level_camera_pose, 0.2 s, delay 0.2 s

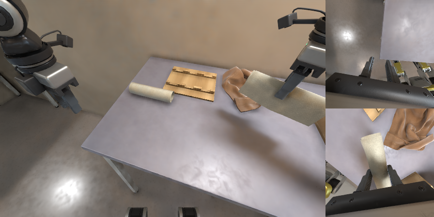R 314 228 266, 0 100 0, 71 0 71, 43. L -246 264 242, 0 100 0, 89 0 -45, 33. Base. Head 0 49. Camera 396, 0 75 66, 100 0 0
R579557317500600500571500571043 L439566311500600500589500455033 B500500500 E500500

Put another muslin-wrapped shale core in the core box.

R597554306500600500585500553035 L439566310500600500589500455033
